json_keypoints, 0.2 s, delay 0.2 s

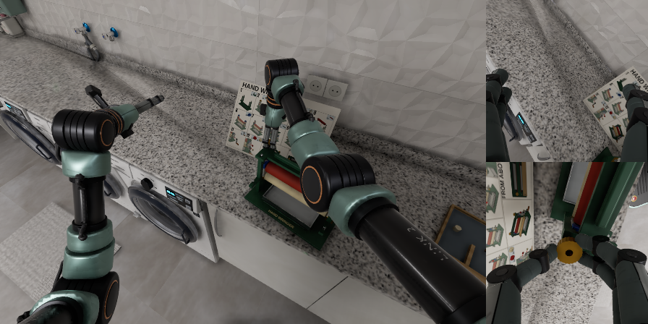R 675 -94 240, 0 0 -100, -94 34 0, 18, tips 0 -17 145, 12 17 146, -12 19 146. L 633 288 384, 87 7 -49, 29 -87 40, 126, tips 0 75 145, 12 -74 147, -12 -74 147. Base. Head 0 49. Camera 133 1 757, 66 0 -75, 0 -100 0
{"right": {"points": [674.9, -94.3, 359.7, 692.8, -100.6, 239.7, 657.1, -87.9, 239.7], "thumb": [0.0, -17.3, 144.6], "index": [11.5, 16.8, 145.8], "middle": [-11.5, 18.6, 145.9]}, "left": {"points": [528.8, 279.5, 442.6, 654.7, 224.6, 413.1, 611.7, 351.6, 355.0], "thumb": [0.0, 75.1, 145.4], "index": [11.5, -74.1, 146.5], "middle": [-11.5, -74.1, 146.5]}, "base": [0.0, 0.0, 0.000], "head": [0.001, 0.850]}

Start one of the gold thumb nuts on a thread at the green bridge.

{"right": {"points": [674.8, -94.4, 353.7, 685.9, -98.3, 233.7, 663.8, -90.5, 233.7], "thumb": [0.0, 4.9, 134.4], "index": [11.5, -1.3, 138.4], "middle": [-11.5, -1.5, 138.0]}, "left": {"points": [528.4, 279.5, 442.8, 654.3, 224.6, 413.4, 611.3, 351.5, 355.2]}, "base": [0.0, 0.1, 0.000], "head": [-0.002, 0.850]}
